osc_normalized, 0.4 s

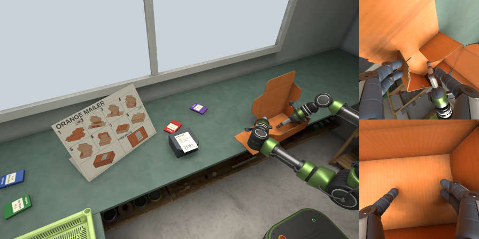R 553 -37 822, 43 -1 -90, 7 -100 5, 86, tips 0 -52 146, 12 50 147, -12 51 147. L 518 145 867, 20 -68 -71, 72 -39 58, 66, tips 0 42 145, 12 -42 147, -12 -40 147. Base. Camera 7 896 1685, 66 -31 -68, -43 -90 0

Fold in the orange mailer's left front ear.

[0.000, 0.001, -0.004, 0.000, 0.000, 0.000, -0.36, 0.000, 0.000, 0.000, 0.000, 0.000, 0.000, 0.000, 0.000, 0.000, 0.112, -0.240, -0.041, -0.087, -0.133, 0.039, -0.04, 0.000, 0.000, 0.000, 0.000, 0.000, 0.000, 0.000, 0.000, 0.000, 0.000, 0.000, 0.000]
